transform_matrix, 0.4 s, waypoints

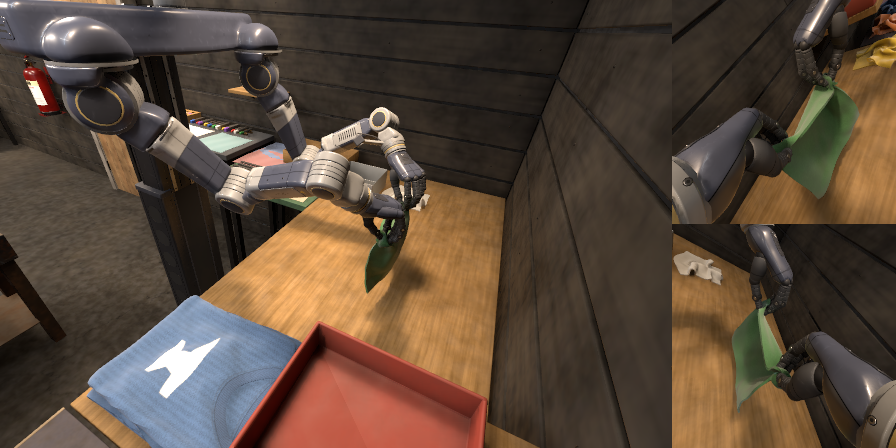R 549 36 1061, 11 17 -98, 57 80 20, 4, tips 14 42 122, 21 59 125, 4 63 126, -13 54 122, -28 56 109. L 549 201 1060, 17 -12 -98, -79 57 -21, 2, tips 16 -43 121, 21 -61 125, 4 -60 125, -12 -55 122, -28 -57 110. Base. Camera 701 -535 1469, -36 75 -55, 89 46 5
right matrix: -0.815 0.568 0.114 0.549 0.579 0.798 0.170 0.036 0.006 0.204 -0.979 1.061; gripper: 0.004; thumb: 0.014 0.042 0.122; index: 0.021 0.059 0.125; middle: 0.004 0.063 0.126; ring: -0.013 0.054 0.122; little: -0.028 0.056 0.109
left matrix: -0.585 -0.794 0.167 0.549 -0.811 0.572 -0.124 0.201 0.003 -0.208 -0.978 1.060; gripper: 0.002; thumb: 0.016 -0.043 0.121; index: 0.021 -0.061 0.125; middle: 0.004 -0.060 0.125; ring: -0.012 -0.055 0.122; little: -0.028 -0.057 0.110
base: 0.000 0.000 0.000

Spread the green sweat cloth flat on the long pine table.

right matrix: -0.815 0.569 0.113 0.550 0.580 0.798 0.167 0.036 0.005 0.202 -0.979 1.060; gripper: 0.000; thumb: 0.017 0.053 0.118; index: 0.020 0.049 0.121; middle: 0.004 0.055 0.123; little: -0.028 0.058 0.110
left matrix: -0.582 -0.797 0.160 0.549 -0.813 0.570 -0.117 0.204 0.002 -0.198 -0.980 1.060; gripper: 0.000; thumb: 0.017 -0.052 0.118; index: 0.020 -0.050 0.122; middle: 0.005 -0.056 0.123
